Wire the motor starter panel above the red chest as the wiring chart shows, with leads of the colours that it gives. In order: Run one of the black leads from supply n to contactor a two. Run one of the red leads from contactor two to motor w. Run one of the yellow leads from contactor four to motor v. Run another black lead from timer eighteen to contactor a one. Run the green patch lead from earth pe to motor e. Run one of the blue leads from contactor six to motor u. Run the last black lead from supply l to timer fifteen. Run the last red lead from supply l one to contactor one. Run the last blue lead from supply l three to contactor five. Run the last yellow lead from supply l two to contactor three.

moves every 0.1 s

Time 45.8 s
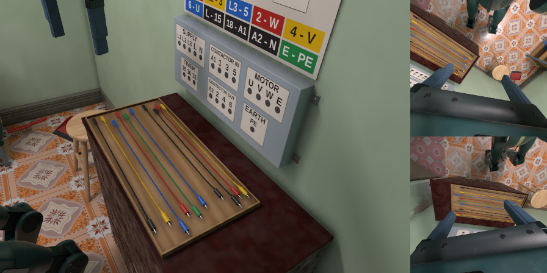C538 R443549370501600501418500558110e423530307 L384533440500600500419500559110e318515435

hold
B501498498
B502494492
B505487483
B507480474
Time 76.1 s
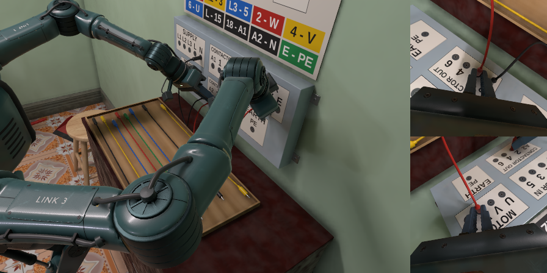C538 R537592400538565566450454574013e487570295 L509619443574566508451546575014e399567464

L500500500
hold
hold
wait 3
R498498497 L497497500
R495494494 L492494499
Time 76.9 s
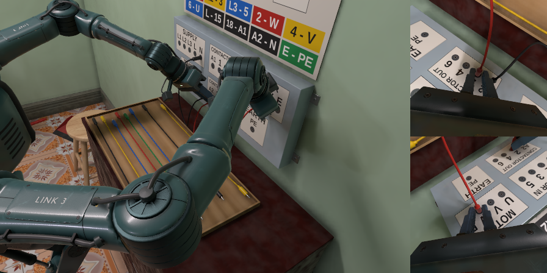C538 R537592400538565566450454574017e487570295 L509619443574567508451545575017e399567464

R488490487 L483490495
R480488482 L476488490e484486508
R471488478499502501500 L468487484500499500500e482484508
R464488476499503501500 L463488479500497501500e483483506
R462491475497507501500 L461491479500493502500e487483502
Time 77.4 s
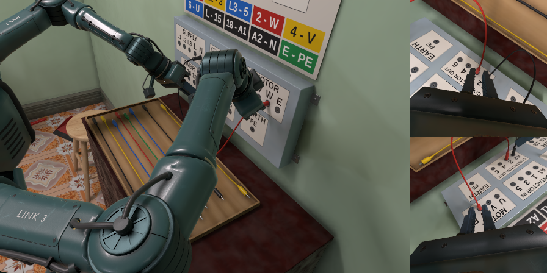C538 R525586390540566564452455575017e483568284 L495614436574567509450545574017e391560468

R465494476496511501500 L463493481501488504500
R471498478495515502500 L465497488501485506500
R478502481494517502500e495487498 L468500496501483506500
R486506484493518502500 L472503507502482506500
R492510488493518501500 L476505515502482506500
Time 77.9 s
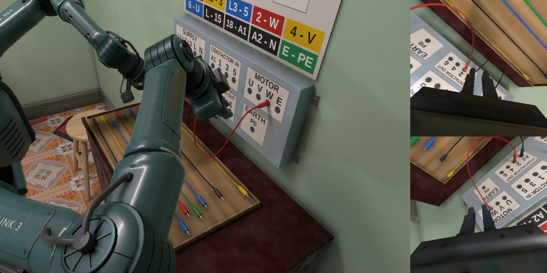C538 R512586378553571546475461589017e480563280 L477612432563572528429539559017e389553466

R498515491494518501500 L480508522502482507500e501494496
R503519493494518501500 L481511527501482507500e500496498
R504524494493518502500 L482513531501481506500e499499501
R504527494493518502500 L481515533502481506500
R504530495494518501500 L481517534502482506500
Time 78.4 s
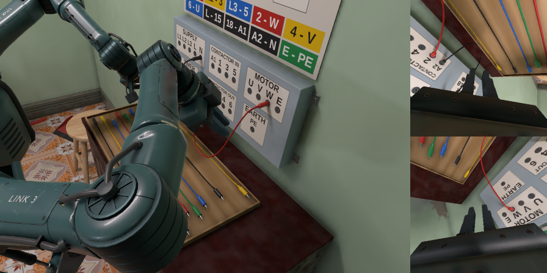C538 R512595375561576522503470595017e483560289 L468617444544577546411530535017e389553466

R504532495494518501500 L481517533502482506500
R504533497494518501500 L481518532501482506500e500506503
R503534498494518502500 L482519531501482506500
R503535499494518502500 L485519529502482506500
R503535501494518501500 L487520527502483507500
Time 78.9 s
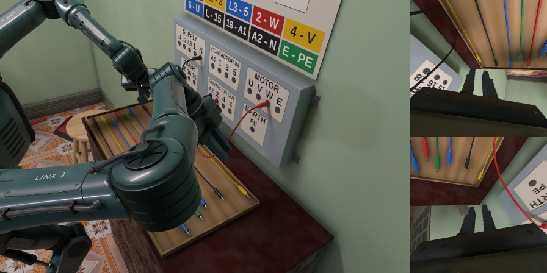C538 R515612373561579493535481592017e486563304 L458626461519579558402519505017e389557467

R505535503494518501500 L491519524502483506500
R507534505494518501500 L495519522502482506500
R510532507494518501500 L501518520502482506500
R513530508494517501500 L506517519501482506500e523516487
R516528508494517501500 L509515519501482506500
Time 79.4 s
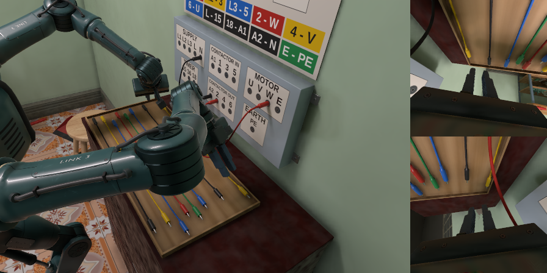C538 R519631376551578463566493575017e488572323 L456637474487578561405507471017e398565464

R519525507494517501500 L512513518502483506500
R521520507495516501500 L514512517502485505500
R522516507496513501500 L515509516502487504500
R518511506497508500500 L511506513501491502500
R512506504499504500500 L508503508501495501500
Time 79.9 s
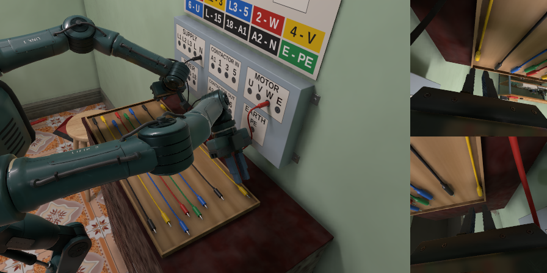C538 R529642380537574445583500556017e483582342 L462643482465575557415500448017e410577455

R506502502 L504501505
hold
R501500500500500500500
L500499500
hold
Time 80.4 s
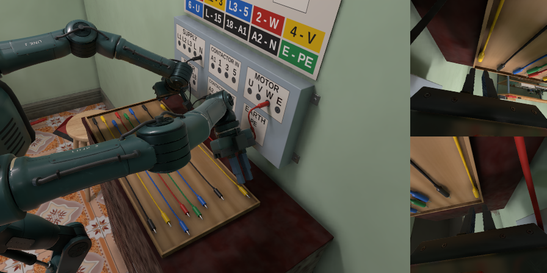C538 R531642380536574444584500555017e482583344 L463643483464574557416500446017e412578453

hold
R498511500 L499511498
R497522500500500499500 L499521497500499500500
R498522500 L499521498
R499513500 L500512499
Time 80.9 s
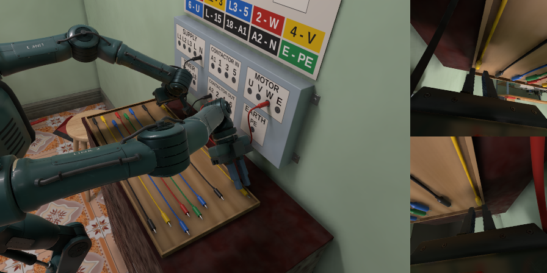C538 R530649380537574444584500555017e482587344 L463649483463574556416500446017e412582453

R497506498 L497505499
R495503497 L495502497
R495501496 L494501497
R494500497 L495501496e499495502
R497501498 L498501498
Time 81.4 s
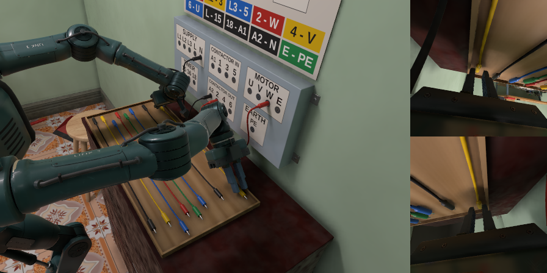C538 R528650379537574444584499555017e483587342 L461650481464574556416500446017e411581454

R501502500 L501502500
R502505501 L501504501
R500506501 L500506500
R500504500 L500504500
hold
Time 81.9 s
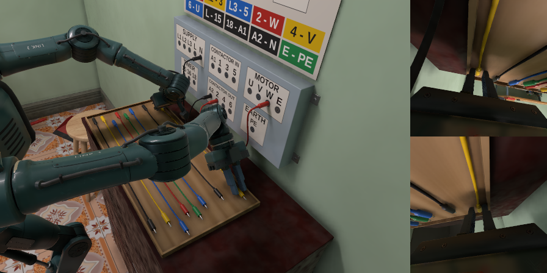C538 R528652379537574444584500555017e483588343 L461652481464574556416500446017e412582454

hold
hold
R500500500500500500483 L500500500500500500483
hold
hold
hold
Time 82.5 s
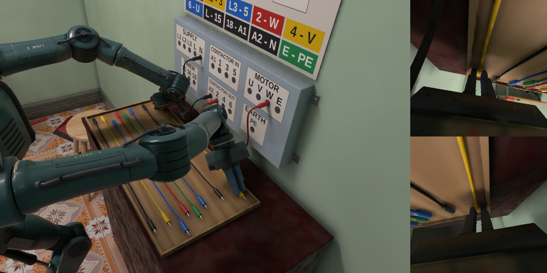C538 R528652379537574444584500555011e483588343 L461652481464574556416500446011e412583453

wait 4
R499495500 L500495500
R499489501500499500500 L501489499500501499500
R498478503502496500500 L502477496499504498500
R496469504503492500500 L502467494499508498500
R494460504504488499500 L502459493499512496500e484463512
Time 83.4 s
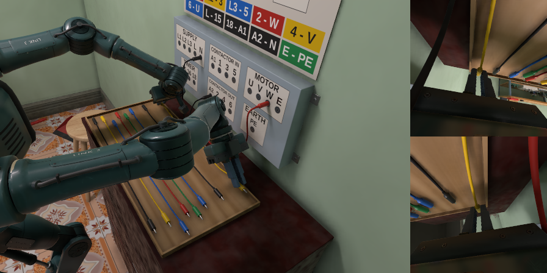C538 R527644380540575448580498560011e484582339 L462644480469575558413501451011e409576456

R492457503505485499500 L501457491499515495500
R491458501505484499500 L500459488499517495500
R490462499505483499500 L499464485498518495500
R489465497506483499500 L499471482498518494500
R488468495506482499500 L499476479498518494500
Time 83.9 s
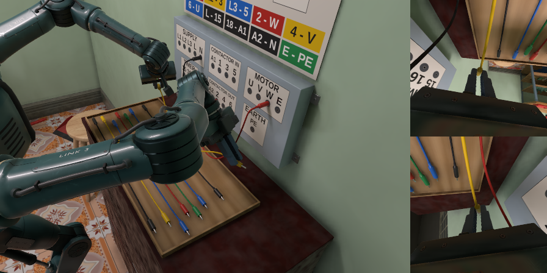C538 R522623380555578470559489580011e487568323 L462624473495578562403510479011e397559463

R487471494506482499500 L501482474499518494500
R487473495505482499500e496484465 L504486469499518494500e487485502
R486473498505483499500 L507488466499517494500
R486472500506483499500 L509488463498517495500
R488472503506482499500 L514489462498518495500
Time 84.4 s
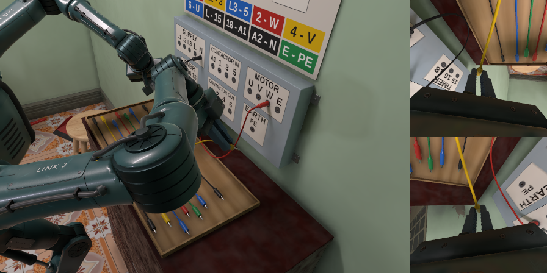C538 R515608378563578497530479593011e486560305 L464616457523579558403521510011e391552464

R490473506506482499500 L518489461499519494500e503494494
R490475509506482499500 L520490460499518494500e506494492
R491477510506482499500 L522491460498518494500e507496492
R492481511506482499500 L522494461498518494500e508500493
R493485512506483499500 L523496463498518494500e508502495
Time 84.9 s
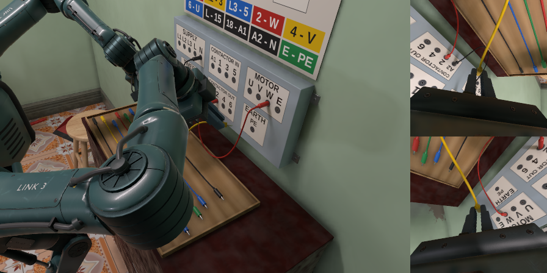C538 R510595382560575526499469595011e483559293 L475611437548576544414531540011e394550460

R494490512506483498500 L522500467499518494500e508505497
R497495513506482498500 L523504471499519494500e508509499
R501499516506481499500 L524510477498519494500e506513502
R506500518506482499500 L527513485498518494500
R514501519506483499500 L528514495499517494500
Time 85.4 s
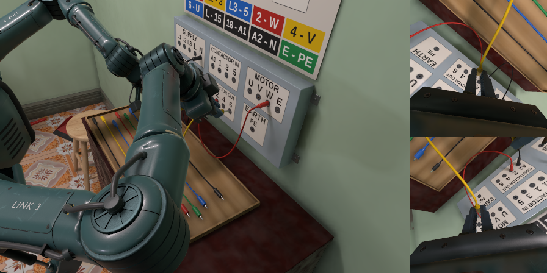C538 R508592389551570549471460587011e483564287 L486614424565571526433539563011e398555460

R520501519505484499500 L529513503499516494500
R525500519505487499500 L529511511499513495500
R527500519504491499500 L529508516499510497500e502513504
R527500517502495499500 L527504517499505498500e505508499
R525500515 L524501516e507506496
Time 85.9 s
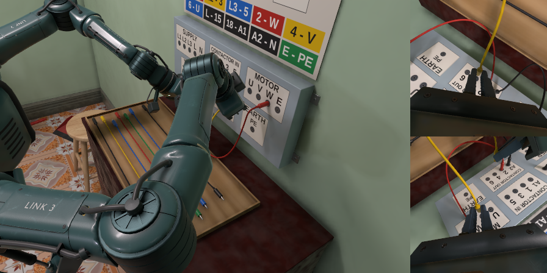C538 R521592400539565565451455575011e485568291 L503619428575566508453545576011e400563462

R518500512 L518501512e507504495
R512500508 L512500508
R506499503 L506499504
hold
R500500500
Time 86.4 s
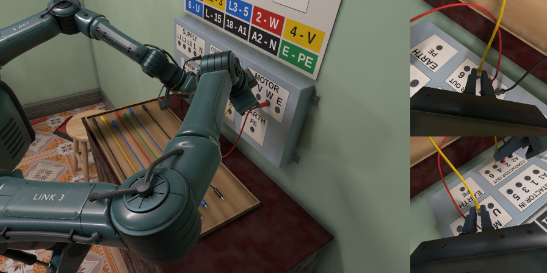C538 R527592403539565565451454574011e487568296 L508619432575565507453546575011e402565461

hold
hold
hold
hold
R501500501 L501500501500501500500
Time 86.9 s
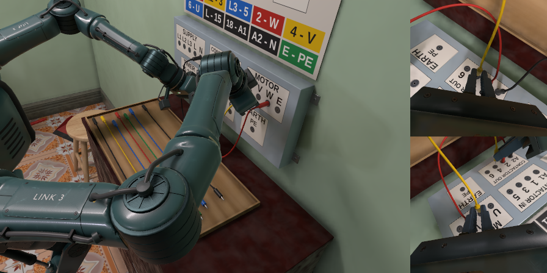C538 R527592404539565565451455574011e487568296 L508619432575565508453546575011e402565461

R502500501 L502501501
R503500502 L503501502
R504499502 L503501502501500501500
R505499502 L504500502
R505499502 L504500503
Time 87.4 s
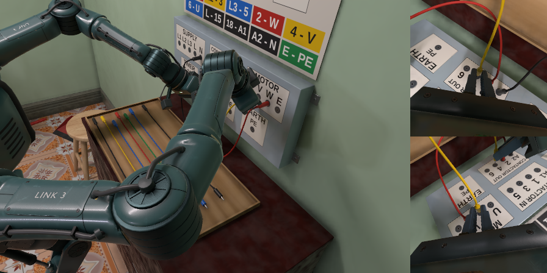C538 R529592404539565565451455574011e487568297 L510619433575566508453545576011e403565460

R504500503 L504500503
R504500503 L505500503
R505500503 L505500503
R505500503500499500500 L505500503
R506500503 L506500504
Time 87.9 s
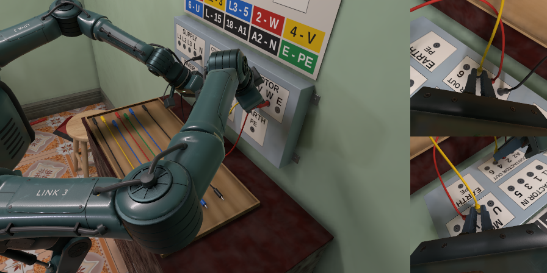C538 R530592406539565565451455574011e487568299 L511619434575566507453545576011e404566459

R507500504 L506500505
R507500504 L506500506
R508500504 L507499507500500499500
R510500504 L508499508
R511500505 L509499509
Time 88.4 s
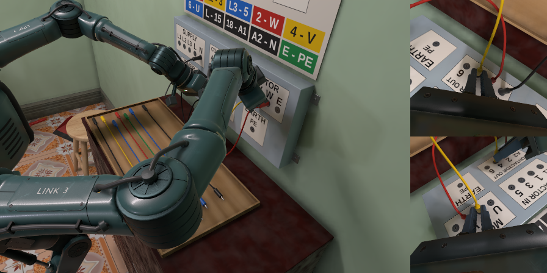C538 R532592406537566565450455574011e488569301 L513619435574567506453545576011e404567459

R511500505 L510499509
hold
R506500503 L505500505
R504500502 L503500503
R502501501 L502500501
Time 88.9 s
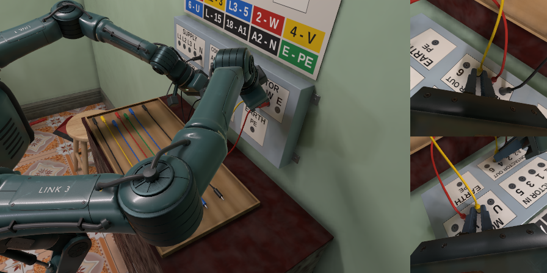C538 R533592407537566565451455574011e488569301 L514619436574566506454545576011e404567459

R500501500 L500500500
R499500500 L499501498
R498500500
hold
hold
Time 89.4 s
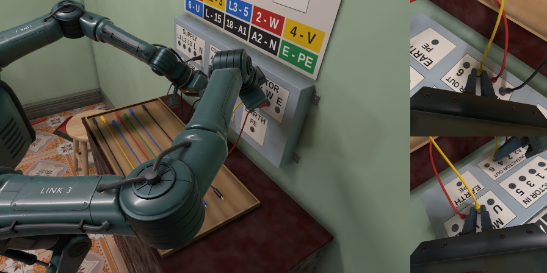C538 R533592407539565566451455574011e488569300 L514619436575565508453545576011e404567459

R499500500500500500510 L499500499500501500510
R500500500500500500506 L500500499500501501506
R500500500 L500500501
hold
hold
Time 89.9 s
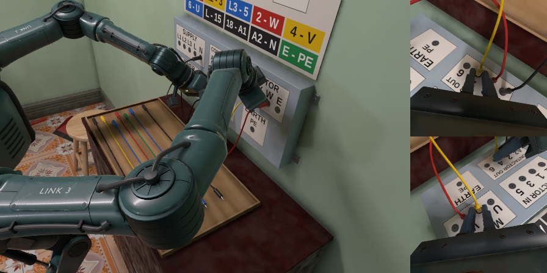C538 R532592407539565566451455574017e488569300 L514619435575566507454545577017e404567459

hold
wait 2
R498497497 L496497500
R495494493 L491494498e494491503
R487490486e495493485 L483490494e489487506
R478489480 L474488489e484485509
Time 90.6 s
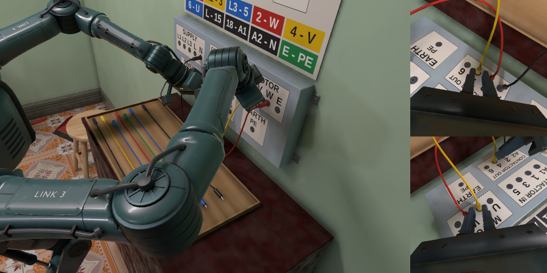C538 R529589403539565566450455574017e487568297 L508617434575566507454545577017e402564461

R467489476 L464488483500499500500e481484511
R459490473499501501500 L458490476500498500500e481484510
R455491471498504501500 L455492473500496501500e485484505
R455493471497508501500 L454493473500492503500e490483500
R458495471496512501500 L453494479501487504500e495481494
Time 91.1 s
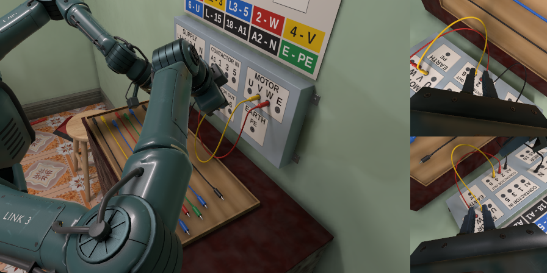C538 R508585388544566561457457579017e481564282 L486612421573567513447543572017e393556464

R462498472494516502500 L454498486501484505500e499481490
R472503475494518502500 L458501498501482506500
R481507480493519502500 L462504510501481507500
R491513485493519502500 L468507522501481507500
R498517489493519502500 L473509531501481507500e493496503
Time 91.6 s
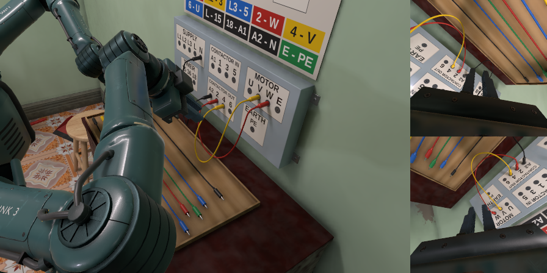C538 R497588377557573537486465593017e480558283 L466613425558574536422536552017e392549462

R503521492493519502500 L475512538502480507500e492498505
R505525493493519501500 L475514541502480507500e490502509
R505529494494518501500 L474516544501481507500e488505511
R504531495494518501500 L475517545501481506500e488506512
R504533496494519501500 L475518543502481506500e490508511
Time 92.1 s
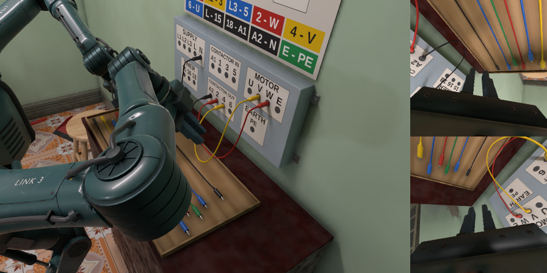C538 R499601374563577511515474595017e483556295 L454620444536578552407526526017e386550466

R503535497494519502500 L476519542502481507500e492510510
R503536499494519502500 L478520539502481507500e495510508
R503536500494518501500 L480520537502481506500e498510506
R503537502493518501500 L484520533502481506500
R504536504494518501500 L489519529501481506500
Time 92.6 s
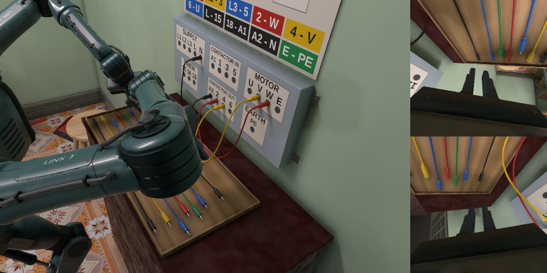C538 R501620374559578481547485587017e486562313 L443630464507579562401515493017e384556470

R506534506494518502500e501513538 L494518525501481506500
R508532506494518502500e498509537 L498517522502481506500
R512529506494518501500e497512536 L503516519502482506500
R515527505495518501500e497517532 L505515518502482506500
R518523504495517501500 L508513517501483506500
